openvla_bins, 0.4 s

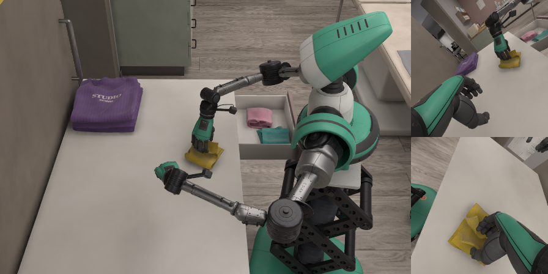R 12 30 1900, 10 52 85, -38 81 -45, 41, tips 15 19 124, 21 75 126, 4 75 125, -13 75 121, -28 77 110. L -111 158 1564, -7 59 81, 26 79 -55, 47, tips 15 -16 124, 21 -77 125, 4 -78 125, -13 -78 122, -28 -80 109. Base. Camera 2139, 1 -74 -67

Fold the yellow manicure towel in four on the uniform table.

129 127 129 129 128 128 108 128 128 128 128 127 128 128 128 128 128 128 128 128 128 128 128 128 128 128 128 128 124 128 128 128 128 128 128 128 128 128 128 128 128 128 128 128 128 128 128
